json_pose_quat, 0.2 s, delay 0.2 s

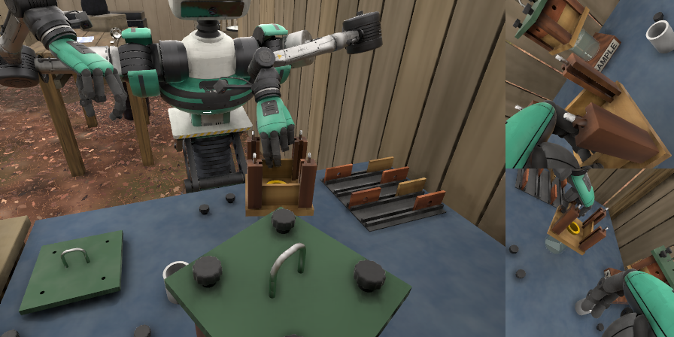R 405 -282 294, 13 -7 -99, 54 84 1, 44, tips 15 17 125, 23 76 126, 7 76 125, -10 40 66, -22 39 60. L 486 60 168, 9 18 -98, -97 25 -5, 3, tips 15 -38 124, 24 -56 126, 6 -57 125, -10 -43 56, -22 -42 51. Base. Camera 1057 -170 513, -82 26 -51, 30 95 0
{"right": {"position": [0.405, -0.282, 0.294], "rotation": [0.070, 0.280, 0.957, -0.016], "gripper": 0.044, "thumb": [0.015, 0.017, 0.125], "index": [0.023, 0.076, 0.126], "middle": [0.007, 0.076, 0.125], "ring": [-0.010, 0.040, 0.066], "little": [-0.022, 0.039, 0.060]}, "left": {"position": [0.486, 0.060, 0.168], "rotation": [0.090, -0.612, 0.785, 0.041], "gripper": 0.003, "thumb": [0.015, -0.038, 0.124], "index": [0.024, -0.056, 0.126], "middle": [0.006, -0.057, 0.125], "ring": [-0.010, -0.043, 0.056], "little": [-0.022, -0.042, 0.051]}, "base": [0.000, 0.000, 0.000]}

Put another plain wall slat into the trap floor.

{"right": {"position": [0.405, -0.281, 0.294], "little": [-0.021, 0.039, 0.059]}, "left": {"position": [0.487, 0.060, 0.171], "rotation": [0.087, -0.612, 0.785, 0.044], "gripper": 0.007, "thumb": [0.015, -0.036, 0.125], "index": [0.024, -0.058, 0.126], "middle": [0.007, -0.059, 0.125], "little": [-0.021, -0.041, 0.052]}}
